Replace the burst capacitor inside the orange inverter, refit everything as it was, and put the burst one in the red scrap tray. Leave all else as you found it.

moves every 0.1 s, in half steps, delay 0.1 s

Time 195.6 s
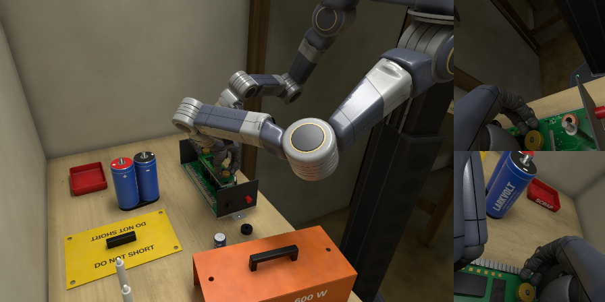C531 R486626465500600499400500496026t515526624i524567625m506567625r490540566l478539559e560596526 L502626433500600500426500433027t515474624i524433625m506433626r490460566l479461559e540568372

R504502500
Rt500501500i500499500m500499500 Lt500499500i500501500m500502500
Rt500503500 Lt500497500m500502499
Rt502519495i499492498m500492497r500501498l500500499 Lt502481495i499509498m500509497r500500498l500499499
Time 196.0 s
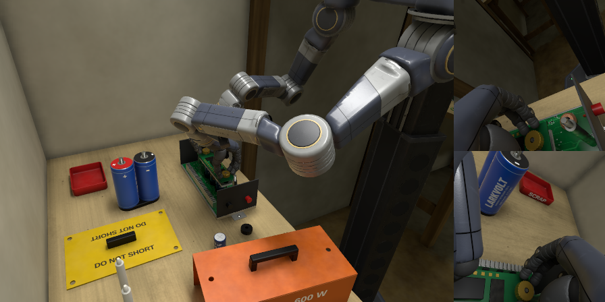C531 R486626465500600500400500497025t515527624i524567625m506567625r490540566l479539559e560596526 L502626433500600500425500434025t515473624i524433625m506434626r490460566l479461559e539568373

Rt500503500i500497500m500497500r500501500l501500500 Lt500497500i500503500m500503500r499500500l500499500
Rt501517495i499493498m500494498r500500499l500500499 Lt501484495i499506498m500507497r500500499l500500499
Rt504532486i498486495m500487494r500500497l500500498 Lt503470487i498513495m500514493r500500497l501500498
R502498500500498500500t505539480i497483493m499483492l501500497 L502500500500498500500t504465483i498515494m499516492
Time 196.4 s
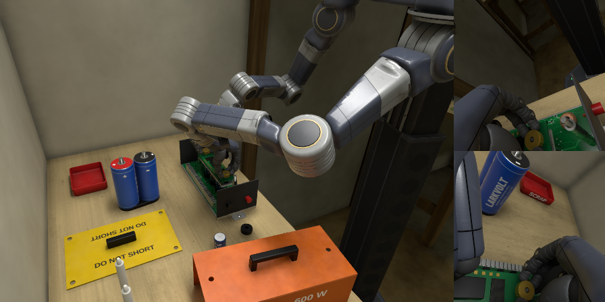C531 R486626465501600500400501497017t515531624i524563625m506563624r490540565l479539559e560596526 L502626433500600500425500433017t515469624i523437624m506437624r490460565l478461558e539568373

R500498500500464500500t504534484i498485495m499486494r500500497e497486530 L504500500500464500500t504468486i498514496m499515494r500500497l501499497e522510472
R500498498500416500500t504532486r500500497l501501498 L504500500500418500500t503470487i498513496m499514494r500500497
R502498500500396500500t503529488i498487496m501488496l500500498e472444587 L504498500500398500500t503473489i498512496m500513495l500500498
R502500500500398500500t502524491i498490497m501491497r500500497l500500498 L504500500500398500500t502478492i498509497m500510496r500500497l500500498
